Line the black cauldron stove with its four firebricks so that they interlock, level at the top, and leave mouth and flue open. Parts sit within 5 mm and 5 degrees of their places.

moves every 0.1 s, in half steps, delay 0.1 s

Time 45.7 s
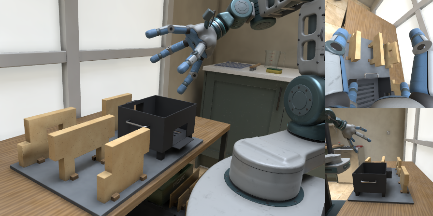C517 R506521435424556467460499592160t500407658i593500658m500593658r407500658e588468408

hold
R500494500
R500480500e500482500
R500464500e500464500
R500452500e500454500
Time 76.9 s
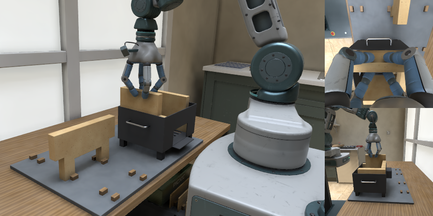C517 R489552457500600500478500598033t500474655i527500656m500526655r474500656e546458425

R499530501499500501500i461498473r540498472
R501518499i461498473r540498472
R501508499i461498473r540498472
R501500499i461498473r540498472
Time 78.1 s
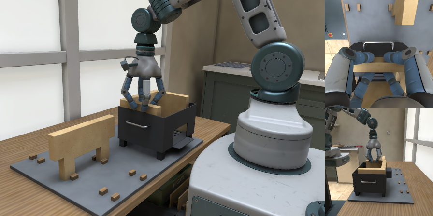C517 R488559457500600499478500598037t500472656i529500656m500528656r472500656e544459427

R500484500t500489500i511500500m500511500r488500500
R501460499t500473501i526500501m500527501r473500501
R491444489503514506500t500473501i527500501m500527501r473500501
R474444470506540517500t500484501i517500501m500518501r482500501
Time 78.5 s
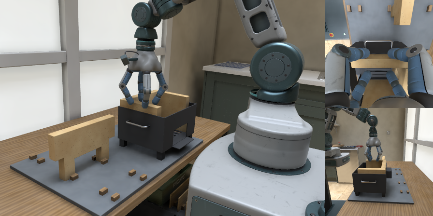C517 R488552457498600500482499598081t500448657i549500657m500549657r451500657e547457425

R459456450508562527500r493500500
R452474440506572534500
R449488438502576538500t500501500
R449492438498576540500
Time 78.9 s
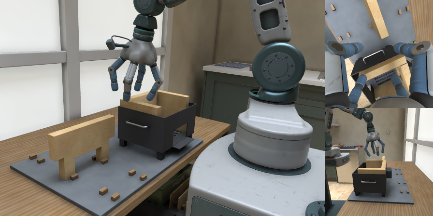C517 R478546446478597511531497595093t500444657i556500657m500556657r444500657e554453417

R449492438493574543500
R448492439490572546500e516502471
R448492439484572548500
R449492438480570550500
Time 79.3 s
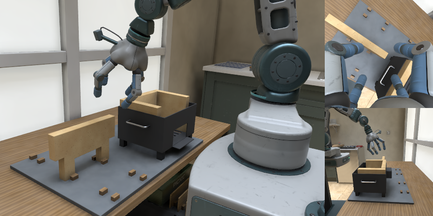C517 R466544433457588522573520566092t500444657i556500657m500556657r444500657e557453411

R450494442479560549500
R458496452480550542500
R474496467485534530500
R488498483
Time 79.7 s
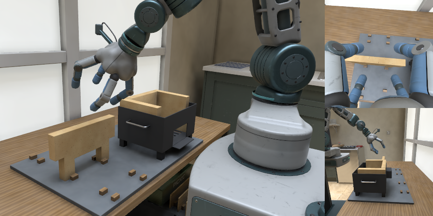C517 R457542423442576529581550532092t500444657i556500657m500556657r444500657e554454407

R497500497499504504500
hold
hold
hold
R500500500
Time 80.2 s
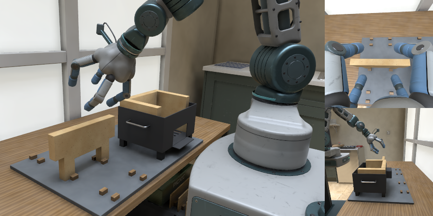C517 R457542423441575530580551530092t500444657i556500657m500556657r444500657e554454406

hold
R499500501
hold
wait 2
R493510502493500485500t500512500i488500500m500488500r512500500
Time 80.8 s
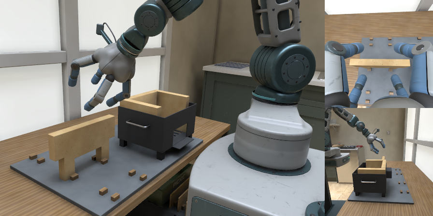C517 R457542423441575530580551530092t500444657i556500657m500556657r444500657e554454406

R487520505485500469500
R478532509478500454500t500512500i488500500m500488500r512500500
R475538509472500446500t500504499i494500499m500494499r506500499
R473542511469500440500t500514496i478500494m500479494r521500494
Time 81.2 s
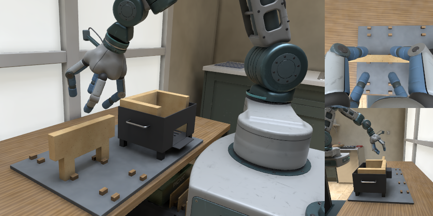C517 R454549424466592517593529524067t500457657i544500658m500544657r456500657e540457411

R475548509470500441500t500504499i493500498m500493498r507500498
R482556508478500457500t500513497i480500494m500480494r520500494
R489560506485500472500t500495502i508500503m500508503r493500503
R497556503493500487500
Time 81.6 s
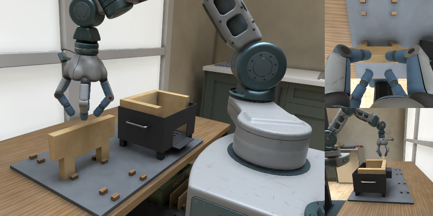C517 R450560425498600501598502522042t500467655i528500654m500528653r472500653e517466417

R500548500498500496500m500512504r488500504
R503528500t500497501
hold
hold
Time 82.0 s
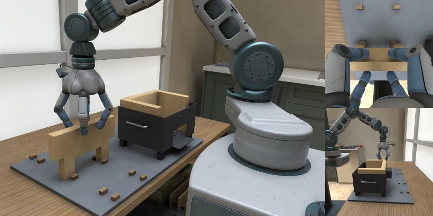C517 R450567425500600500598500522061t500460657i540500657m500540657r460500657e514468418

R500500500
hold
R500502500t500512500i488500500m500488500r512500500
R500502500
R500502500t500512500i488500500m500488500r512500500
R500502500t500503499i495500498m500495498r505500498
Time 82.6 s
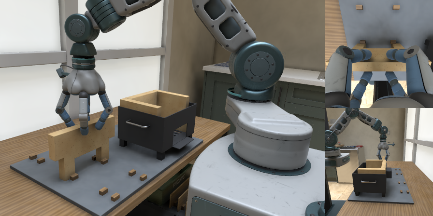C517 R450567425500600500598500522042t500470658i531500658m500531658r469500658e514468418

Rt500512494i481500491m500481491r519500491
Rt500523487i465500479m500465479r535500479
Rt500530482i457500470m500457471r543500471
Rt500528484i458500471m500459472r541500472
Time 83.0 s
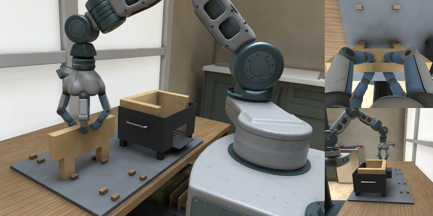C517 R450568425500600500598500522034t500473656i527500656m500526656r474500656e514468418

R500486500i459500472m500460473r540500473
R500462500t500527485
R503426503e531482499
R511392505502500504500
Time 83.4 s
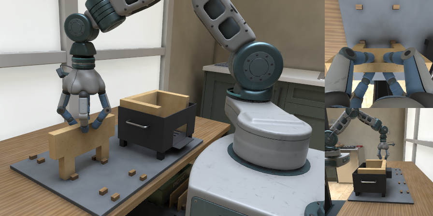C517 R450564425500600500598500522033t500474655i526500656m500526656r474500656e516467418

R520364511502500507500
R523358514503500508500
R526360516504500507500
R532364519504500507500
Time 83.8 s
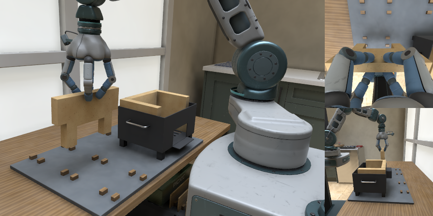C517 R454538428495600502598504522033t500474655i526500656m500526656r474500656e529458417

R550382528503500506500
R578412546
R601448563
R611474572498500496500
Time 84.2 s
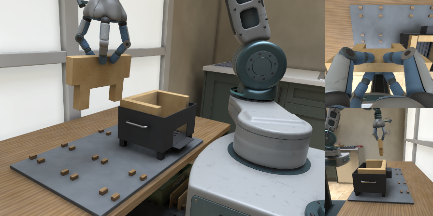C517 R467517435492600504597507522033t500474655i526500656m500526656r474500656e545453417

R614492572497500494500
R614496572497500494500
R614496572497500494500
R612494571497500494500
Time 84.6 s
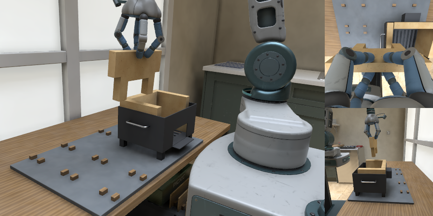C517 R490516450495600502597504522033t500474655i526500656m500526656r474500656e560451417

R606500565498500493500e548508499
R593506556e537506499
R576512545500500497500
R556514537500500497500
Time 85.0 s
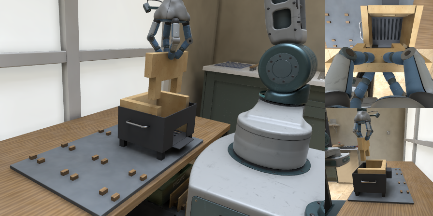C517 R512518463499600500598501522033t500474655i526500656m500526656r474500656e568452417

R535512525
R517502511
R503496500
hold
